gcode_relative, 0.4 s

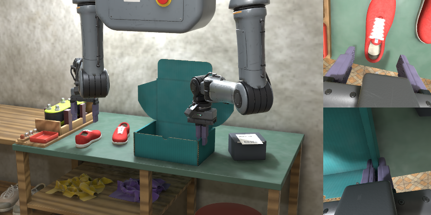R 301 -44 82, 6 0 -100, -3 -100 0, 9. L 313 452 112, 0 0 -100, 8 -100 0, 81. Base. Camera -1396 -601 669, 89 38 -25, 39 -92 0

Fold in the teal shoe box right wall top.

T1 G91 G1 X13.5 Y-31.6 Z-1.2 A0.0 B0.0 C13.5 S42.1
